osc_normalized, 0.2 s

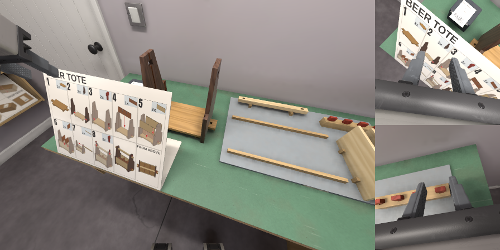R 452 -743 113, 68 -21 -71, -30 -95 0, 39. L 390 311 316, 60 11 -79, 17 -99 -2, 42. Base. Head 0 49. Camera 118 0 458, 66 0 -75, 0 -100 0

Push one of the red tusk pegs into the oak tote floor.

[0.000, 0.000, 0.000, 0.000, 0.000, 0.000, 0.29, 0.000, 0.000, 0.000, 0.000, 0.000, 0.000, 0.24, 0.000, 0.000, 0.000, 0.000, 0.000]
